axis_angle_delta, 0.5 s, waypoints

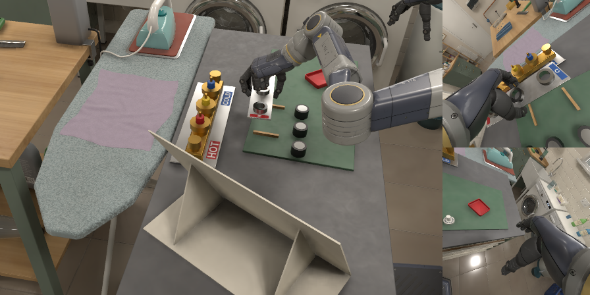R 467 -159 201, 0 0 -100, 100 0 0, 96, tips 15 -12 123, 21 106 124, 4 106 125, -13 107 122, -28 104 102. L 582 316 132, 4 3 -100, -78 -62 -5, 53, tips 16 -12 124, 24 -80 126, 6 -80 125, -10 -43 56, -22 -42 50. Base. Camera -121 1122 893, 54 -51 -67, -67 -74 3

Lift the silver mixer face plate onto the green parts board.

right position: 0.0 0.0 0.0; rotation: 0.00 -1.00 -0.02 0.1
left position: -8.8 -7.1 -2.7; rotation: -0.13 0.79 0.60 0.8; gripper: 3.8; thumb: -0.1 -1.2 -0.1; index: 0.0 0.6 0.0; middle: 0.0 0.7 -0.1; ring: 0.0 0.1 0.0; little: 0.1 0.1 0.0
base: 0.0 0.0 0.0
